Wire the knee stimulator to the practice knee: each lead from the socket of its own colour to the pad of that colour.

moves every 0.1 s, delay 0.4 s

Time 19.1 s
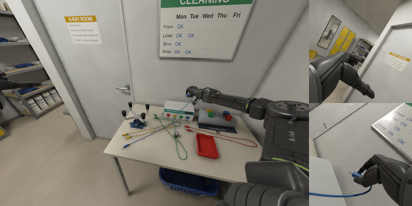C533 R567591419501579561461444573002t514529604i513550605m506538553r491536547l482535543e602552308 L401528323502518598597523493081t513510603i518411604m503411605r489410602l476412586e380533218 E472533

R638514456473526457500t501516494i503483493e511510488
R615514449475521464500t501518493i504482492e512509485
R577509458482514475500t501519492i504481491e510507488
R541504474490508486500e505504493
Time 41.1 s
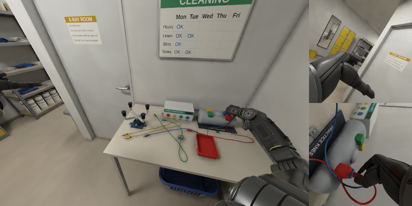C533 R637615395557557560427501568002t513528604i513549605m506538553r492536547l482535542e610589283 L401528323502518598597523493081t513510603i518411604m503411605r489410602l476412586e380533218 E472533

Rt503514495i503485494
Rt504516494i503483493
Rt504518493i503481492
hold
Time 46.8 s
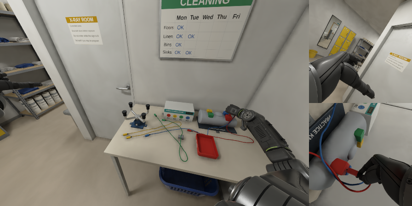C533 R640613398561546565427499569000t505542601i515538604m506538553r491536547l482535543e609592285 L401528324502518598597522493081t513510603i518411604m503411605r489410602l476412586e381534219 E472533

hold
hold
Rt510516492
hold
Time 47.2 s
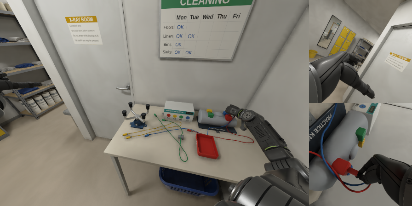C533 R640614398561546565427499569000t505542601i515538604m506538553r491536547l482535543e608592286 L401528324502518598597523493081t513510603i518411604m503411605r489410602l476412586e381534219 E472533

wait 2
R504509498
R503504498t510515493
R502502498t509507497i503487493m500500501r500500501l500500501
R502500498t508490503i500505500m500499506r500499503l500499503
R502499498t507479504i498519502r501497506l501498504
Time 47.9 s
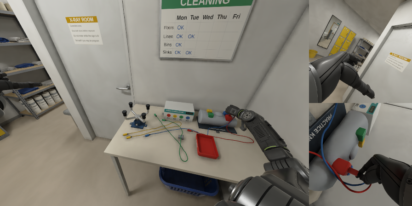C533 R641615399561546565427499569000t505543600i515538604m506538553r491536547l482535543e609592286 L401528324502518598597522493081t513510603i518411604m503411605r489410602l476412586e381534219 E472533

R500498497t507478504i497521502m500500505r500498506l501498505
R490492490499500501500i498518502m500500505
R477487482497501504500t501494501i499506500m500500502r500501503
R458482473493502511500t500499500m500500502r500500502l500500501
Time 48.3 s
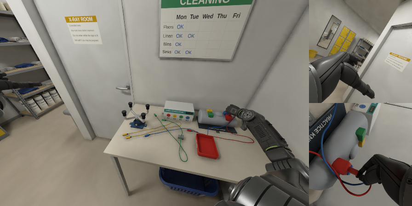C533 R640614398560547564427500569000t508536602i515542603m506537558r491534550l482534546e608591284 L401528323502518598597523493081t513510603i518411604m503411605r489410602l476412586e380533218 E472533

R440480470490504517500i500499500r500500501l500500501
R425483471487506521500
R416487476486507523500
R410491481485507524500
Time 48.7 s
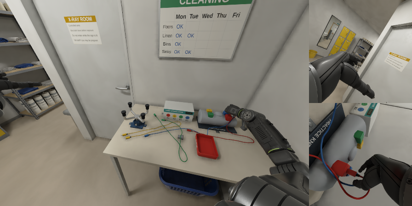C533 R635612394559551563428499569015t513520605i513558605m506537562r492534555l482533549e610592279 L400528323502518598597523493081t513510603i518411604m503411605r489410602l476412586e380533218 E472533

R407494484485506525500
R405496485485506525500e495496520
R405497486485506524500
R405497486485506524500
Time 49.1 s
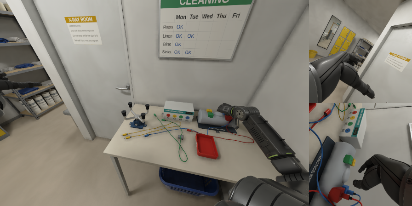C533 R610608386549571551433493574014t513521604i513558605m506537562r492534555l482533550e610594276 L401528324502518598597523493081t513510603i518411604m503411605r489410602l476412586e380533218 E472533

R406499486485505524500
R406500486485505525500
R406502486485505525500
R406505486485505525500e482493537
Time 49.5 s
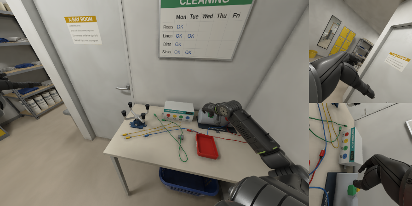C533 R581608382531588536441489580014t513521604i513558605m506537562r492534555l482533550e608593282 L401528323502518598597523493081t513510603i518411604m503411605r489410602l476412586e380533218 E472533

R406508486485505525500e476500536
R407512486485506525500e471506534
R408517487484506525500e460523529
R409523487484506525500
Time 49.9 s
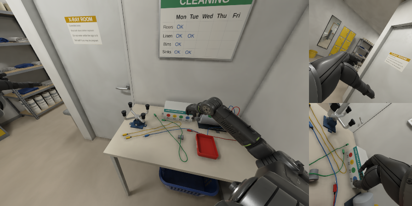C533 R552609378509598520449487585014t513521604i513558605m506537562r492534555l482533550e603592293 L401528323502518598597523493081t513510603i518411604m503411605r489410602l476412586e380533218 E472533

R410528488485505525500
R411534488485505525500
R413539489485505526500
R415543490485506526500
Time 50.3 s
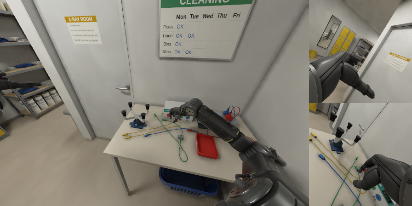C533 R523614373485599504458490590014t513521604i513558605m506537562r492534555l482533550e593596302 L401528323502518598597523493081t513510603i518411604m503411605r489410602l476412586e380533218 E472533

R417545492485506526500
R423544493487505522500
R430541494490504518500
R443534494494503512500
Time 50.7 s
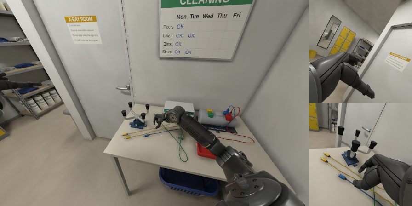C533 R496625370459591490465494594014t513521604i513558605m506537562r492534555l482533550e576610304 L401528323502518598597523493081t513510603i518411604m503411605r489410602l476412586e380533218 E472533

R456526495
R472516496498501503500
hold
hold
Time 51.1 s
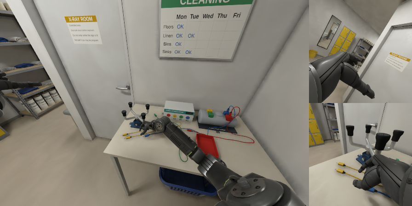C533 R474638368441579482470500595014t513521604i513558605m506537562r492534555l482533550e559618301 L401528323502518598597523493081t513510603i518411604m503411605r489410602l476412586e380533218 E472533

hold
hold
hold
hold
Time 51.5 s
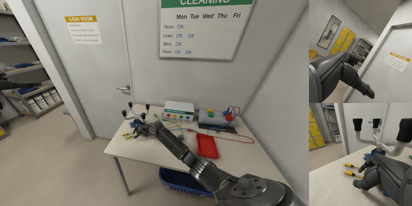C533 R467642367439577481471501596014t513521604i513558605m506537562r492534555l482533550e553620300 L401528323502518598597523493081t513510603i518411604m503411605r489410602l476412586e380533218 E472533

hold
R501500500
hold
hold
R501499500
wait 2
R495501500
R488502501
R481505502
R477507502
R477511501
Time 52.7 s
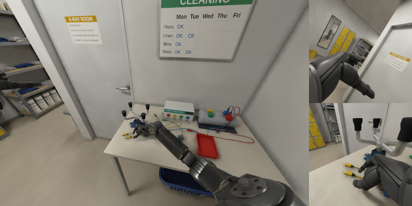C533 R467642368439577481471501596014t513521604i513558605m506537562r492534555l482533550e553620301 L401528323502518598597523493081t513510603i518411604m503411605r489410602l476412586e380533218 E472533

R480514500
R486514499
R492512499501500500500
R496508499
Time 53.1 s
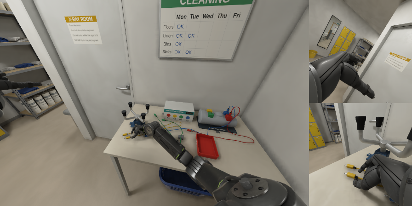C533 R461644369439577481471501596014t513521604i513558605m506537562r492534555l482533550e547620302 L401528323502518598597523493081t513510603i518411604m503411605r489410602l476412586e380533218 E472533

hold
hold
Rt499502500i500498500
Rt499504500i500495500
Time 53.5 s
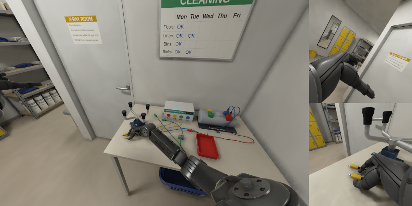C533 R456648369439577481471500596014t513521604i513558605m506537562r492534555l482533550e544620301 L401528323502518598597523493081t513510603i518411604m503411605r489410602l476412586e380533218 E472533

hold
Rt499505500i500495500
Rt499504500i500495500
Rt499504500i500494500
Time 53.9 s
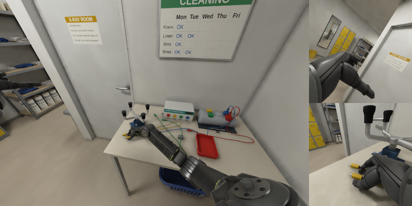C533 R456648369439577482471500596012t514522604i513556605m506537562r492534555l482533550e543620302 L401528323502518598597523493081t513510603i518411604m503411605r489410602l476412586e380533218 E472533

Rt499505500i501493500
Rt499505500i501493500
Rt499502500i500496499
Rt499509497i501489496m500500499r500500499l501500499
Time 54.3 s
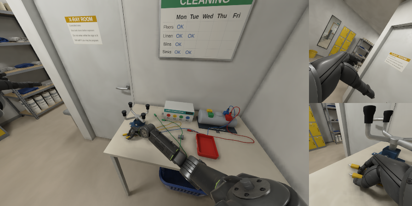C533 R456648369439577482471499596005t514526605i513552606m506537562r492534555l482533550e543620302 L401528323502518598597523493081t513510603i518411604m503411605r489410602l476412586e380533218 E472533

R501503499t500516494i502482492m500500497r500500497l501500498
Rt501520491i504479490
Rt501520492i504481491m500500497l500500498
Rt501521492i504480491m500500497r500500498l500500498
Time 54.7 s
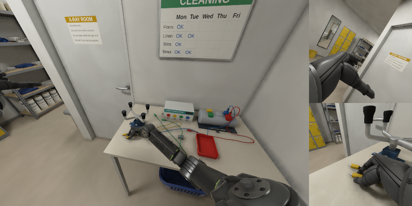C533 R456648369439577482471499596003t514528605i513549606m506537562r492534555l482533550e543620302 L401528323502518598597523493081t513510603i518411604m503411605r489410602l476412586e380533218 E472533

Rr500500498
Rm500500497r500500498l501501498
hold
Rm500500498r500500498l500500498
Rm500500498r500500498l500500498
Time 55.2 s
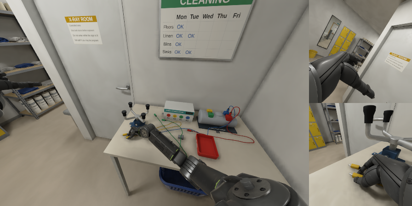C533 R456648369439577482471499596001t514528604i513548606m506537557r492533551l482533546e543620302 L401528323502518598597523493081t513510603i518411604m503411605r489410602l476412586e380533218 E472533

R502501498500500500500
R507494495504500501500
R515485491509500503500m500501498r500501499l500501499
R528474484519500506500
R541467477529501508500t501518493i504481492
R550464471537501507500t501520492i504479491r500501499
R555463468542502505500
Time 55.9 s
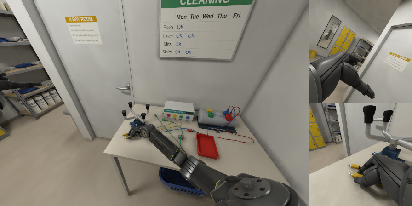C533 R457648369438577483471498596001t514528604i513548606m506537554r492533549l482534543e545621300 L401528323502518598597523493081t513510603i518411604m503411605r489410602l476412586e380533218 E472533

R557462470545503500500
R559461475545504495500r499501499
R561458487544505488500
R564456499542506482500
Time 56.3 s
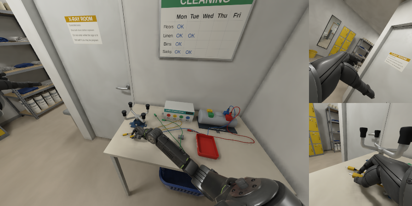C533 R468638363433574506473468591002t513528604i513548606m506538552r492535547l482535543e561626287 L401527323503518598597523493081t513510603i518411604m503411605r489410602l476412586e380533218 E472533

R568456511538506476500
R572457520534507470500
R576461527528508466500
R579466532522508464500
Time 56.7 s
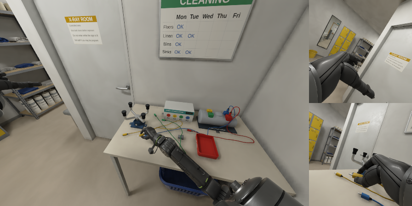C533 R486626358439567542473432568002t513529604i513548606m506538552r491536547l482535543e575627273 L401528323503518598597523493081t513510603i518411604m503411605r489410602l476412586e380533218 E472533

R581472535515508463500
R583478536510507463500
R584482537505507464500
R585486538501507466500
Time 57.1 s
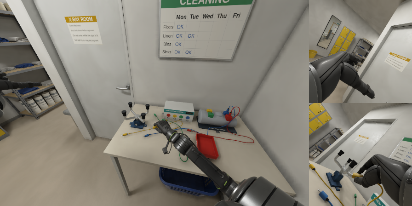C533 R509614365463563568454423545002t513529604i513548606m506538552r491536547l482535543e592616274 L401528323503518598597523493081t513510603i518411604m503411605r489410602l476412586e380533218 E472533

R584488539498506468500
R584490539496506470500
R583491539494505472500t503520492r500501500e513437515
R582491540493505474500e505455514
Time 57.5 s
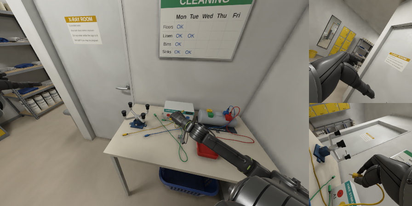C533 R535608376492564577431441542002t513529604i513548606m506538552r491536547l482535543e609593280 L401528323502518598597523493081t513510603i518411604m503411605r489410602l476412586e380533218 E472533

R583491540493505477500e499471516
R585490540493504479500e496480516
R586491539493504481500e492487521
R584492539493503484500e488484528
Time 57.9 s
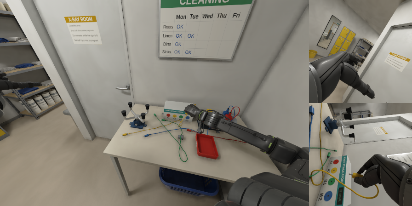C533 R562606388517566574419467548002t513529604i513548606m506538552r491536547l482535543e615571284 L401528323502518598597523493081t513510603i518411604m503411605r489410602l476412586e380533218 E472533

R573499535494502488500
R561506531495502491500
R546513525497502493500
R532518519
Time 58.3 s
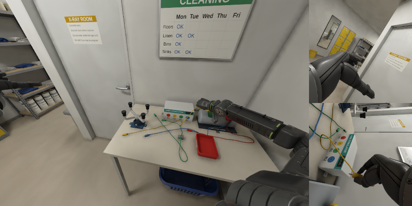C533 R588604400534566567416490553002t514529604i513548606m506538552r491536547l482535543e613566290 L401528323502518598597523493081t513510603i518411604m503411605r489410602l476412586e380533218 E472533

R520518512
R510513506501502498500
Rt502518494i503482493
Rt501512497i502488496
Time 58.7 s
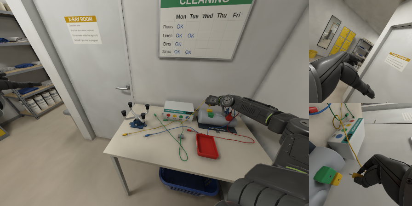C533 R606607410541566563416501554002t513529604i513548606m506538552r491536547l482535543e608557300 L401527323502518598597523493081t513510603i518411604m503411605r489410602l476412586e380533218 E472533

Rt502510497i500490496
Ri498489496
hold
Ri501490497
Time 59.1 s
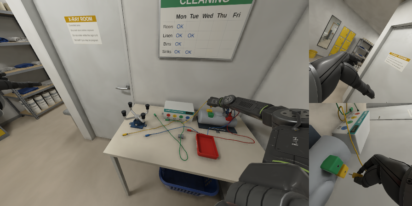C533 R610611412543565562417502555002t513529604i517548606m506538552r491536547l482535543e605556303 L401527323502518598597523493081t513510603i518411604m503411605r489410602l476412586e380533218 E472533

hold
R498498497
hold
hold
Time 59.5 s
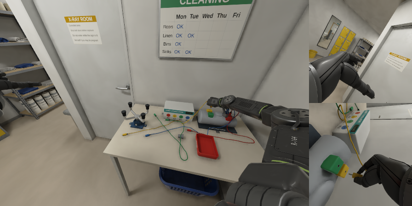C533 R610611412543565562417502555003t514528605i513549606m506538552r491536547l482535543e605556303 L401527323502518598597523493081t513510603i518411604m503411605r489410602l476412586e380533218 E472533

R499498497
hold
hold
hold
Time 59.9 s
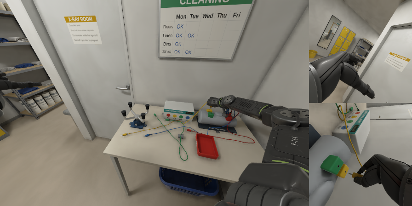C533 R609611412543565562417502555003t514528605i513549606m506538552r491536547l482535543e606556303 L401527323502518598597523493081t513510603i518411604m503411605r489410602l476412586e380533218 E472533

R498502498502500500500
R498505497504500500500
R499508497504500500500
R500508496
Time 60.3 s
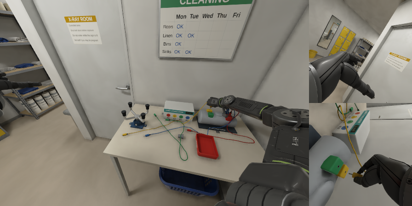C533 R609611412543565562417502555003t514528605i513549606m506538552r491536547l482535543e606556303 L401527323502518598597523493081t513510603i518411604m503411605r489410602l476412586e380533218 E472533

R501508497
R501506498
R500505498
R500504498
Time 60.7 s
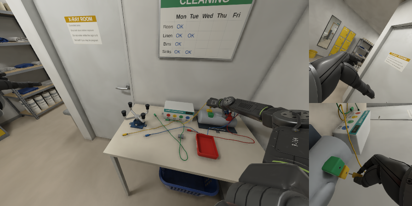C533 R609613412543563564417500555003t514528605i513549606m506538552r491536547l482535543e606558302 L401527323502518598597523493081t513510603i518411604m503411605r489410602l476412586e380533218 E472533

R499503497
Rt501511497i502487496
Rt502513496i503485495
Rt502515495i503483494
